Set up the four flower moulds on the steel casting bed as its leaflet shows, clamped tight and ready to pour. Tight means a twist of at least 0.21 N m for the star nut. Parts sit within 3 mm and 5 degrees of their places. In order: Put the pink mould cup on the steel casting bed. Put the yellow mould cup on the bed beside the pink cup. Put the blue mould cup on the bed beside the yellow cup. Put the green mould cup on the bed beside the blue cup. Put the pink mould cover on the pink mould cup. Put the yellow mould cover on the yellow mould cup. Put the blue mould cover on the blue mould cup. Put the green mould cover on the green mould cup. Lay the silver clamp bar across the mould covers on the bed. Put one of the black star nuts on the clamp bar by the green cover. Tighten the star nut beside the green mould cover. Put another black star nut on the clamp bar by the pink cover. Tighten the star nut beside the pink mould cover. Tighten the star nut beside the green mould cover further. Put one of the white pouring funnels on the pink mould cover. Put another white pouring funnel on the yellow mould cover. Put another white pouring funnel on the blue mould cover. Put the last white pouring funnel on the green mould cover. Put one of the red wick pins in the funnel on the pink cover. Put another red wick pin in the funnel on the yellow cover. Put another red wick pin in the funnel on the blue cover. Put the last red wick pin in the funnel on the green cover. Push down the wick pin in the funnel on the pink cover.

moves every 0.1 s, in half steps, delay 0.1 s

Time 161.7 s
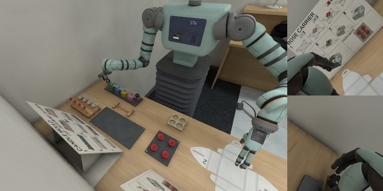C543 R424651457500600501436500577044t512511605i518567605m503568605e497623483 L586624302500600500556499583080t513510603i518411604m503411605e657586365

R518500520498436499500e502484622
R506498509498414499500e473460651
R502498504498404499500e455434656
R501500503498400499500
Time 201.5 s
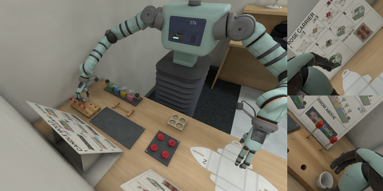C543 R393656412500600500442500418040t512513605i520566605m505565605e442580486 L586624302500600500556500583080t513510603i518411604m503411605e657586365

R502516501
R501508503
hold
hold
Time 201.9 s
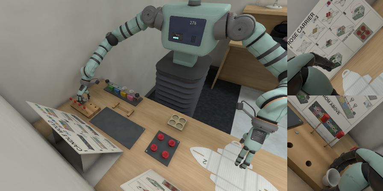C543 R393659412500600500442500418040t512513605i520566605m505565605e443581485 L585624302500600500556500583080t513510603i518411604m503411605e657586365

Rt500504500i500497500m500498500
Rt500509500i500491500m500492500
Rt500513500i500488500m500488500
Rt500512500i499488500m500488500
Rt500502499i499498500m500499500
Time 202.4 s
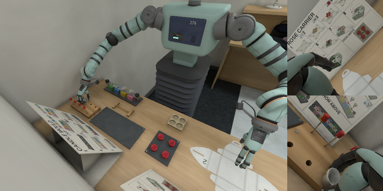C543 R393659412500600500442500418022t513523605i521557605m505557605e443581485 L586624302500600500556500583080t513510603i518411604m503411605e657586365

Rt501507498i499496499m500497499
Rt501513496i499493498m500495498
Rt502517494i499491497m500492497
R502494501t502515495
